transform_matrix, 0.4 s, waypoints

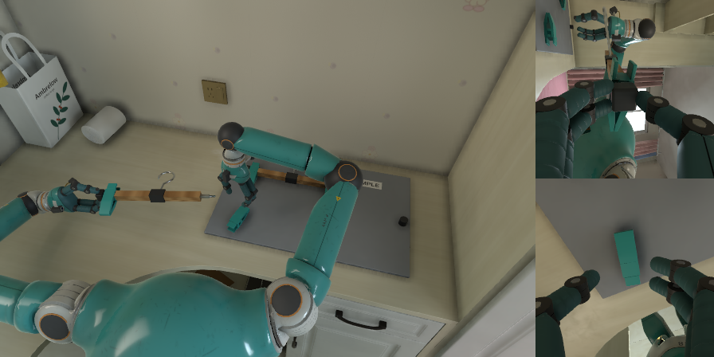R 485 -70 117, -1 0 -100, -54 -84 0, 51, tips 0 -35 145, 12 34 147, -12 33 146. L 414 310 178, 0 -97 24, 0 24 97, 21, tips 0 19 145, 12 -19 146, -12 -19 146. Base. Camera -222 -209 987, 67 5 -74, 6 -100 -1
right matrix: 0.841 -0.541 -0.006 0.485 -0.541 -0.841 0.000 -0.070 -0.005 0.003 -1.000 0.117; gripper: 0.051; thumb: 0.000 -0.035 0.145; index: 0.012 0.034 0.147; middle: -0.012 0.033 0.146
left matrix: 1.000 -0.002 0.003 0.414 0.003 0.239 -0.971 0.310 0.002 0.971 0.239 0.178; gripper: 0.021; thumb: 0.000 0.019 0.145; index: 0.012 -0.019 0.146; middle: -0.012 -0.019 0.146
base: 0.000 0.000 0.000

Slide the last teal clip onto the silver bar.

right matrix: 0.906 -0.424 -0.002 0.487 -0.424 -0.906 0.003 -0.075 -0.003 -0.002 -1.000 0.078; index: 0.012 0.034 0.146
left matrix: 1.000 -0.002 0.002 0.413 0.003 0.249 -0.968 0.310 0.002 0.968 0.249 0.179; gripper: 0.005; thumb: 0.000 -0.008 0.131; index: 0.012 0.000 0.140; middle: -0.012 -0.002 0.141
